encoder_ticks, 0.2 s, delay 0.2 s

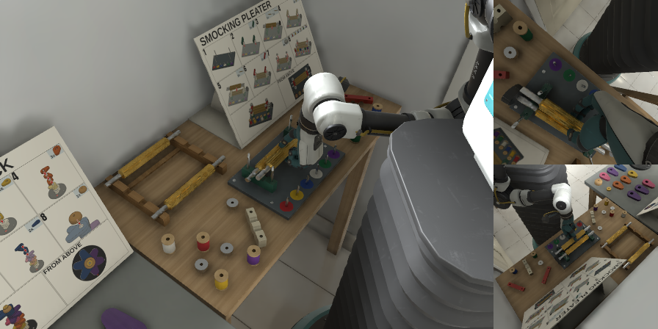R joints -22 12 125 3 -95 -136, 271 -345 64, 57 -47 -67, -53 41 -74, 17, tips 15 31 123, 24 64 126, 6 63 125, -10 43 56, -22 42 51. Torso joints 408. Base. Camera 412 418 789, -4 -70 -71, -100 3 3
1800,2187,3469,2079,970,505,17,15,31,123,24,64,126,6,63,125,-10,43,56,-22,42,51,408,0,0,2048

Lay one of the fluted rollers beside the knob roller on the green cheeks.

1802,2178,3452,2070,984,501,2,15,50,117,22,52,122,5,49,118,-10,43,55,-21,41,52,408,0,0,2048
